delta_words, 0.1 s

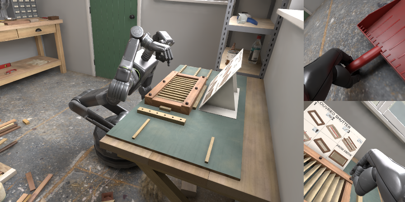R 103 331 1043, 40 91 -13, 86 -42 -29, 0, tips 21 44 80, 17 48 125, 6 43 74, -10 40 66, -22 39 59. L 69 1309 1811, -1 100 -9, -11 -9 -99, 10, tips 15 -32 125, 22 -58 126, 4 -56 125, -12 -51 121, -28 -54 109. Base. Camera 1333, 2 47 88, 100 -5 0

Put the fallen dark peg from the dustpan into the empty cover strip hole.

R right 0t499500500i500500500m500500500r500500500l500500500 L left 19 up 1 away 2 tipnear 1 close 10t500493498i499506498m500502499r500501500l501501500 B500500500
